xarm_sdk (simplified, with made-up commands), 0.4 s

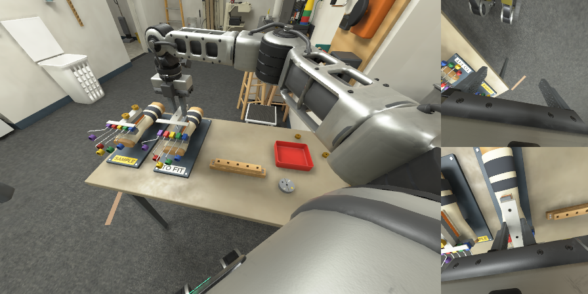R 567 -142 981, -1 -1 -100, -68 -74 1, 25. L 335 228 1094, 0 0 -100, 0 100 0, 110. Base. Head -31 47. Camera 109 -39 1279, 58 -35 -73, -51 -86 0
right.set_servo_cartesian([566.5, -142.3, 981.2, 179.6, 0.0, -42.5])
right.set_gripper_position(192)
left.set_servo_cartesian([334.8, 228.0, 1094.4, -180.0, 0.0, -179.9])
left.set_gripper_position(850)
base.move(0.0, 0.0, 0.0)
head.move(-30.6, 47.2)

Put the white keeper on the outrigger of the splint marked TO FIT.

right.set_servo_cartesian([573.7, -135.5, 967.4, 180.3, 0.2, -42.6])
right.set_gripper_position(91)
left.set_servo_cartesian([334.3, 227.2, 1094.9, -180.0, 0.0, -179.9])
base.move(-0.3, 0.0, 0.0)
